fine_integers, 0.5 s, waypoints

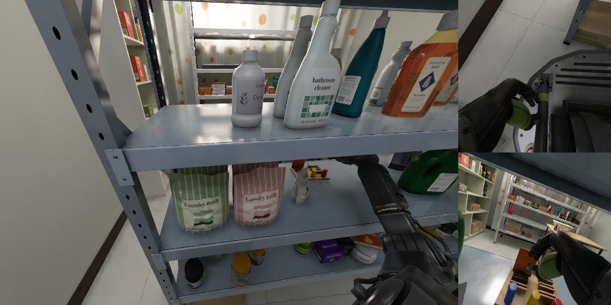R 478 -700 912, 60 9 -80, 74 -43 51, 12, tips 15 33 124, 23 60 125, 6 60 125, -10 40 66, -22 39 60. L 61 179 320, -30 -48 -82, -74 -43 52, 17, tips 15 -30 124, 23 -62 125, 6 -63 125, -10 -41 66, -21 -39 60. Base. Head -29 29. Camera 98 -46 1286, 77 -42 -48, -48 -88 0
47827,-70039,91170,23057,14934,8423,1167,1458,3347,12440,2327,6004,12532,613,6024,12494,-989,4024,6588,-2170,3927,5955,6065,17924,31976,22516,-11779,-636,1741,1498,-3039,12412,2344,-6245,12549,584,-6314,12523,-970,-4066,6624,-2104,-3870,5990,0,0,0,-4990,4979

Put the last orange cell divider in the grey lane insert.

52711,-71675,90520,23708,15090,8038,1194,1468,3319,12447,2327,6019,12537,611,6019,12496,-989,4023,6596,-2153,3928,5963,6047,17930,31974,22517,-11780,-634,1733,1503,-3047,12412,2343,-6295,12550,581,-6347,12527,-973,-4070,6584,-2079,-3863,5988,9,6,-3,-4984,4979
